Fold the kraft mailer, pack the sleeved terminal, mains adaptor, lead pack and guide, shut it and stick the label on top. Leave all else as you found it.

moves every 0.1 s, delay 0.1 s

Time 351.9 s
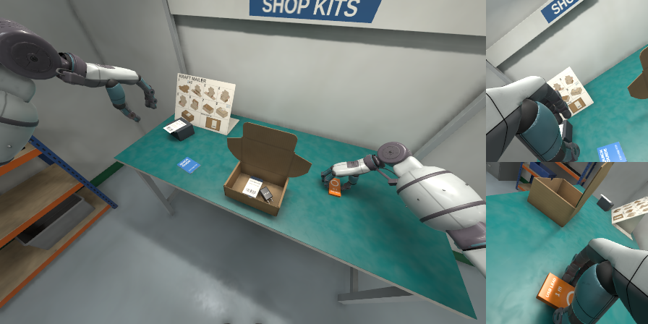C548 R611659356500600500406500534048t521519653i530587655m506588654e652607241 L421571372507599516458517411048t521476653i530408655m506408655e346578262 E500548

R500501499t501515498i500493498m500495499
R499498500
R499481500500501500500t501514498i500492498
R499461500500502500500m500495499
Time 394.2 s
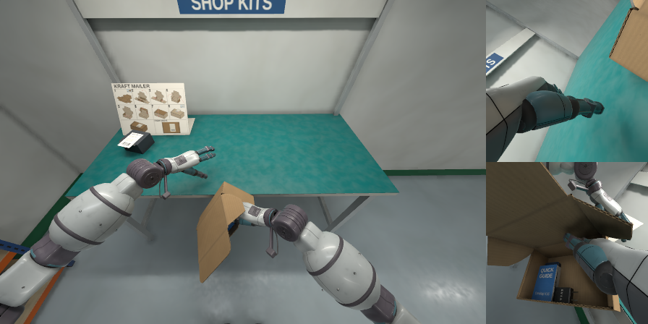C548 R502669318478596516421473555036t573628592i537678619m506690626e617642221 L450646376507582557420539454086t581460647i531360649m506349650e362618241 E500548

Lt456536499m500516502
Ri500499500 Lt484515496m500509501
Rt499500500i500499500m500502497 Lt492508497
Rt498501500i501504495 Lt497503499
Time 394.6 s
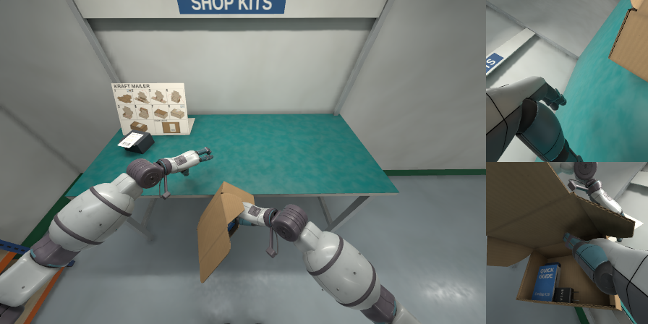C548 R502669318478596516421473555034t574627592i537672626m506691624e617642221 L450646376507582557420539454119t524512652i530370653m506369654e362617241 E500548

Ri501506493m500501498 L497499498t498494501i500502501m500502500
Rm500501499 L481494490501500500500t499490502i500505501m500506500
Rt500499500 L464488480502500499500t500487501i500508501m500509500
Rt501500500i500499500m499502498 L455486473503499498500t500489500i500509500m499510500
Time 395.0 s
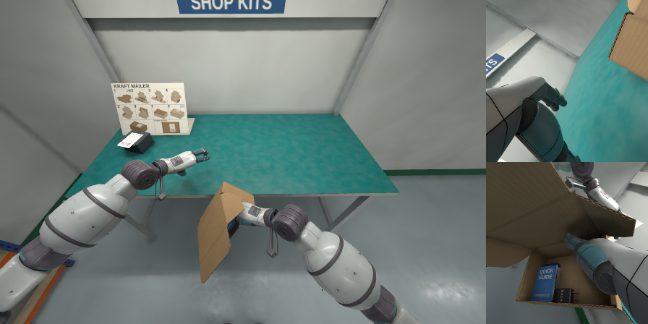C548 R502669318478596516421473555034t573628592i537675623m507690625e617642221 L445644373507581558420540454112t521506653i530374655m506373655e359615238 E500548

Rt499500500i500499500m499501499 L456490470504499498500t500490500i500510500m499510500
L460496470506499498500t500490500i500510500m500511500e464444465
Ri500506493 L464500470507498497500t500489500i500510500m500511500e468440469
L470505471507498497500t500489500i500510500m500511500
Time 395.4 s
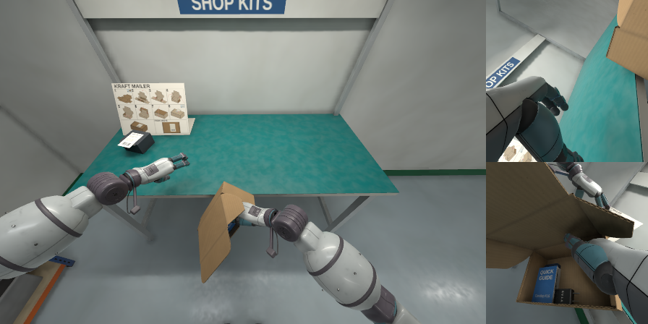C548 R502669318478596516421473555032t572628592i537671627m506689626e617642221 L427640362509577564423545456085t522493653i530387655m506387655e344594224 E500548

L477507472507499497500t500490500i500511500m500511500
Ri500499500 L481510473506499497500t500491500i500511500m500511500
Ri501500500m499502498 L482512472506499497500t500492500i500511500m500511500
Ri500499500 L484518470507498497500t500502500i500501500m500501500
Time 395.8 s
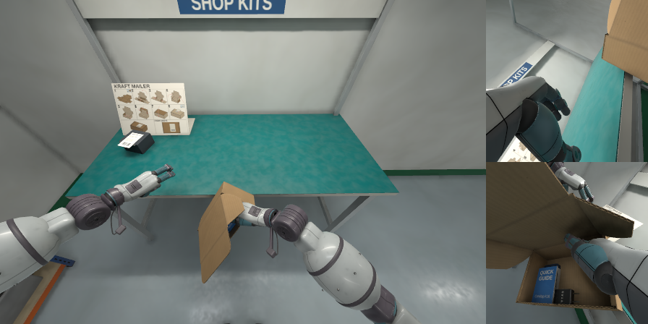C548 R502669318478596516421473555033t572628592i537672626m506689626e617642221 L416644348511569572426554459056t521479653i530403655m506403655e336577210 E500548

Ri501505494 L486523467507498497500t500503500i500501500m500501500
R500500501m499503497 L489528464508497497500t500500499i500503500m500503500
L492533462509497497500t500496500i500505500m500505500
Ri500499500m499503496 L496539461509497496500t500495500i500505500m500505500
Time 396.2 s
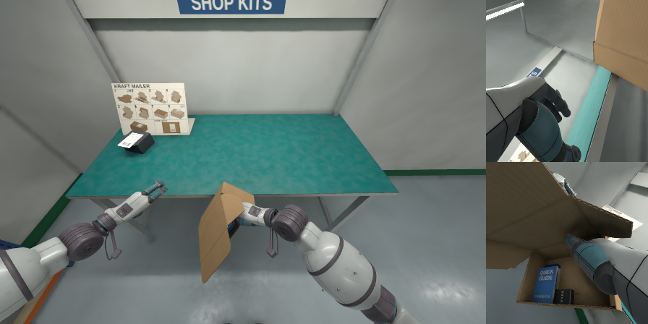C548 R502669319478596516421473555034t572628592i537674623m506689627e617642221 L412652336511561579430561463055t522480653i530405655m506405655e337577201 E500548

Ri500499500m499501499 L500541462509498496500t500497500m500501500
Rm499501498 L505544464509498496500t501487498i500509499m500505499
Ri501506493m499502496 L509545466508498496500t500499500i500501500m500501500
Rm499499500 L512545468508497496500t500501500
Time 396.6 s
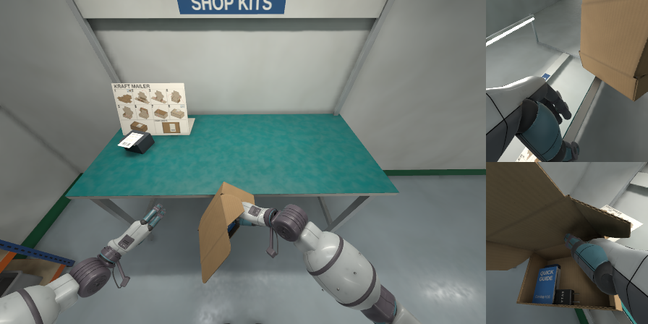C548 R502669319478596516421472555031t572628592i537671628m507688629e617642221 L412669320512549586435570470040t522471652i530412654m506410654e344589189 E500548

Rm499505492 L516544471508498497500
Rm499506491 L520545473508498497500i500498500
Ri500503496m499507489 L523544476507498497500
Ri500504495m499507489 L526545477507498497500
